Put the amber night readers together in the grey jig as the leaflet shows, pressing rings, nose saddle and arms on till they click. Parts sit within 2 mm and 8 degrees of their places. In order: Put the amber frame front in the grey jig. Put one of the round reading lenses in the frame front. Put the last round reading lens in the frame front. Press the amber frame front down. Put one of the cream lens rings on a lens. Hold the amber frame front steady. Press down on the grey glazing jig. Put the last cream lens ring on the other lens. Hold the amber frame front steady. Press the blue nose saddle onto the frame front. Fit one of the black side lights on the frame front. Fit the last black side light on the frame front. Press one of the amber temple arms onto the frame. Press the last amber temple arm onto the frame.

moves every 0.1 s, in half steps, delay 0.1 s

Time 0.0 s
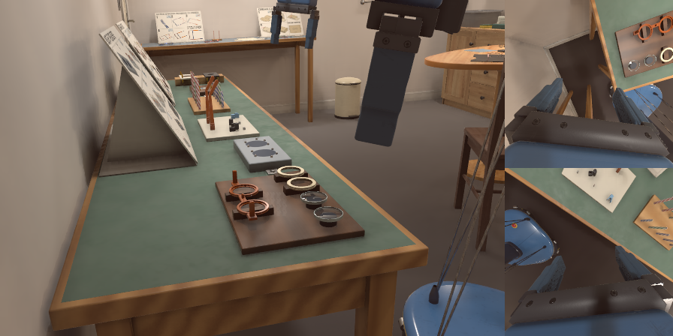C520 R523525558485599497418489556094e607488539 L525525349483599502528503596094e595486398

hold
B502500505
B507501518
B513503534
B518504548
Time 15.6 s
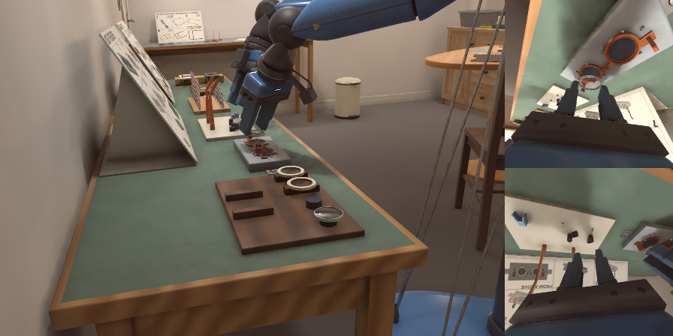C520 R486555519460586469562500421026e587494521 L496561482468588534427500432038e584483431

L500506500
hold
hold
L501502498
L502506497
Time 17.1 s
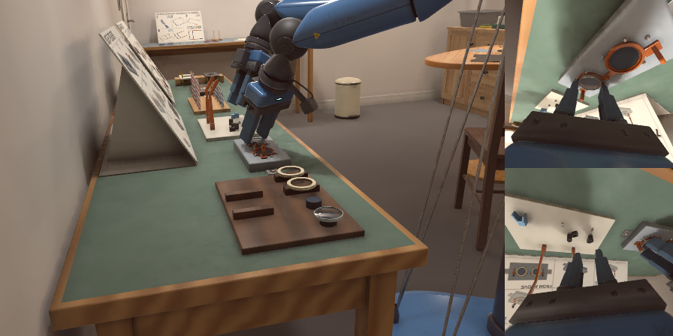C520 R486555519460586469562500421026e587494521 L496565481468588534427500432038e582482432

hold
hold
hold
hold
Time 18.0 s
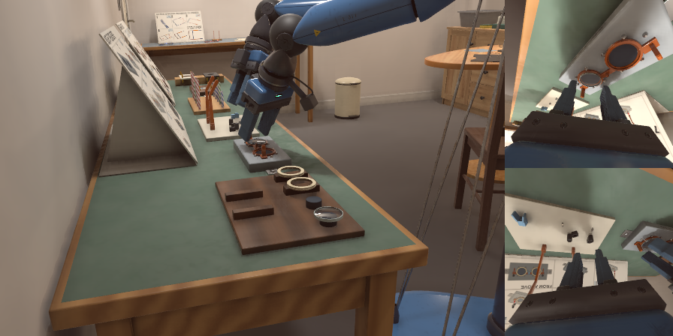C520 R486555519460586469562500421026e587494521 L496563481468588534427500432045e583482431

L509466464
L513472443
L520484424
L523494410
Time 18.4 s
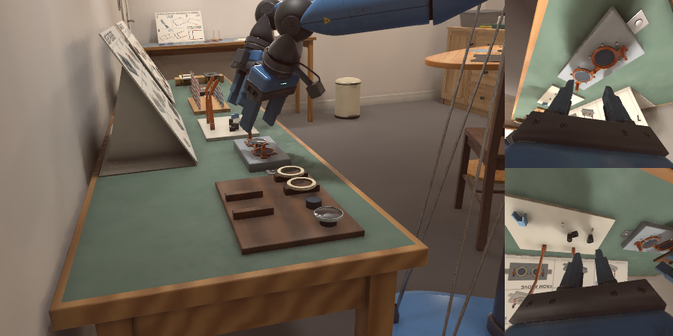C520 R486555519460586469562500421026e587494521 L499556471468588534427500432054e590487426

L526500400
L527500398
L526500400
L525502399
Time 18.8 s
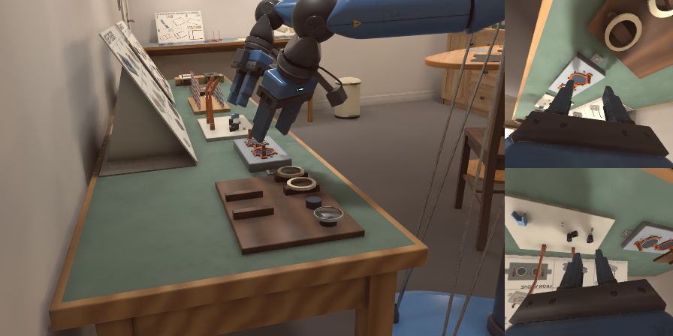C520 R486555519460586469562500421026e587494521 L505556449468588535427500432054e600491418

L525502399
L526500400
L526500400
L525502397
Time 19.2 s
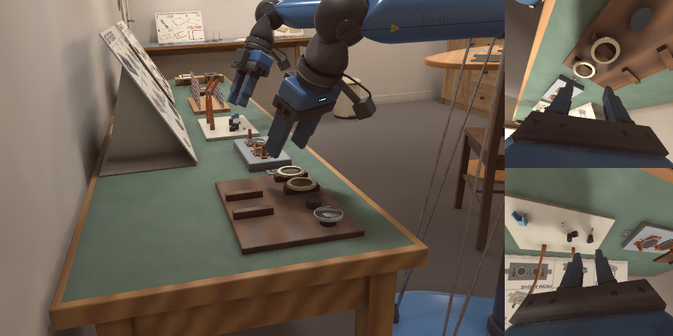C520 R486555519460586469562500421026e587494521 L511556427468588535427500432054e608493412

L525502399
L525502402
L524504408
L522508416
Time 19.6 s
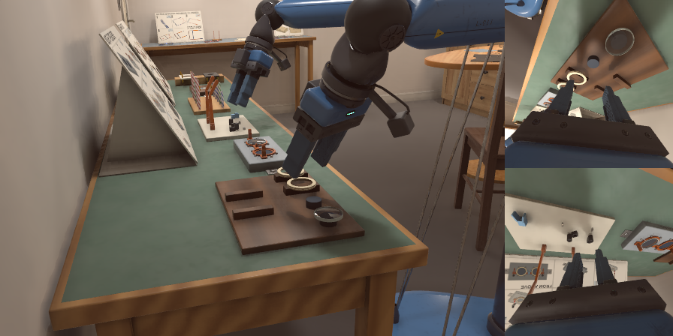C520 R486555519460586469562500421026e587494521 L516556405468588535427500432054e611493409

L516514435
L511518456
L504516477
L500514491
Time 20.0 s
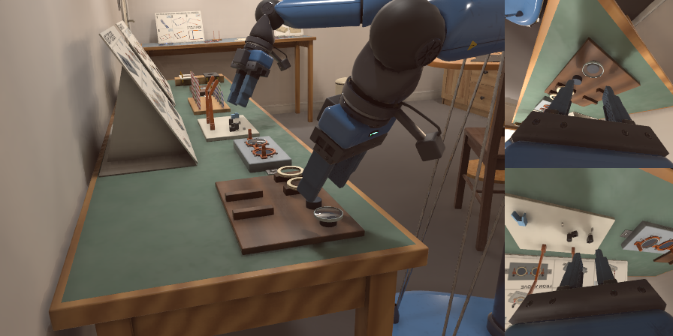C520 R486555519460586469562500421026e587494521 L520559393468588535427500432054e610493406

L501508498
hold
hold
L500506500
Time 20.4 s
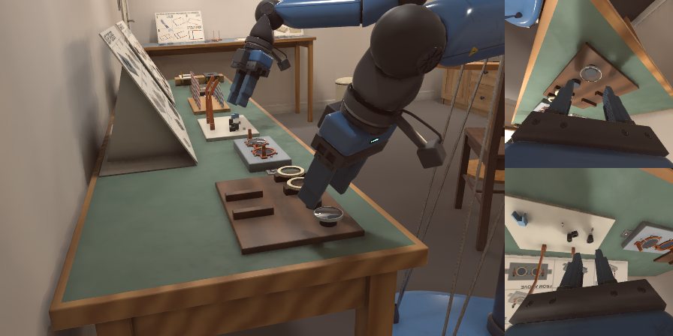C520 R486555519460586469562500421026e587494521 L520561392468588535427500432054e609493405

L502512501
L503518499
L503522499500500500480
L501516498
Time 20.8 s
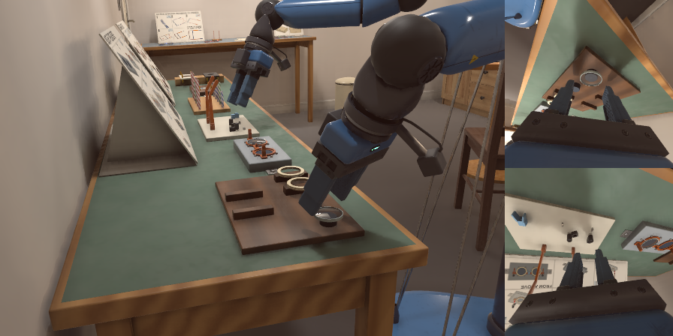C520 R486555519460586469562500421026e587494521 L520564392468588535427500432054e609493405

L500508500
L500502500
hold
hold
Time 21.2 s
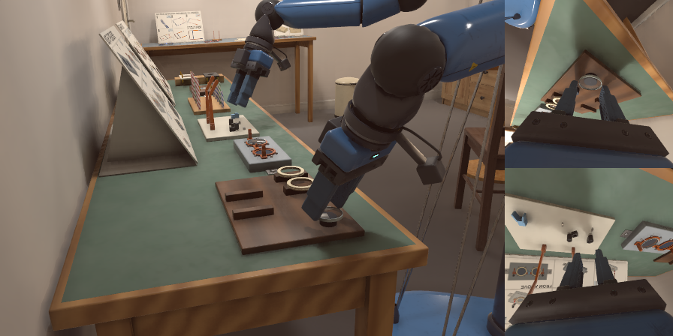C520 R486555519460586469562500421026e587494521 L520566392468588535427500432039e609493405

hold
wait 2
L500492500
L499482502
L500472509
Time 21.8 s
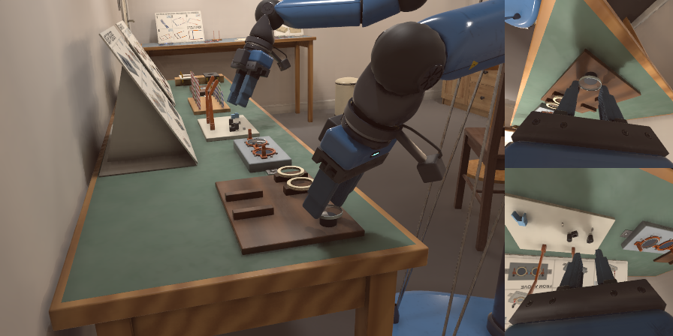C520 R486555519460586469562500421026e587494521 L520564392468588534427500432038e609493405

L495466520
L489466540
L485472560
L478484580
